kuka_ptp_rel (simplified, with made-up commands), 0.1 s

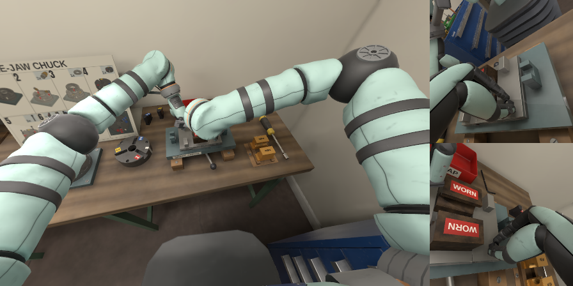R joints 106 38 -92 112 103 -115 167, 476 -49 91, 0 0 -100, 87 -50 0, 0, tips 13 31 104, 14 49 106, 6 37 62. L joints 84 29 -53 55 155 -132 -51, 533 73 90, 0 0 -100, 82 58 0, 2, tips 13 -29 105, 14 -49 106, 5 -37 62. Torso joints 214. Base. Camera 158 -8 487, 59 -7 -81, -9 -100 2

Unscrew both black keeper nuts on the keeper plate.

R: PTP_REL {A1 -0.12, A2 0.08, A3 0.07, A4 0.10, A5 -0.21, A6 0.07, A7 -0.25}
R: SET_middle({middle_x 0.0, middle_y 0.1, middle_z -1.2})
L: PTP_REL {A1 -0.08, A2 0.15, A3 0.04, A4 0.29, A5 -0.08, A6 0.23, A7 0.20}
L: GRIP(0.0)
L: SET_thumb({thumb_x 0.1, thumb_y -3.0, thumb_z -1.0})
L: SET_index({index_x 0.1, index_y 3.1, index_z -1.1})
L: SET_middle({middle_x 0.0, middle_y 0.0, middle_z -1.6})
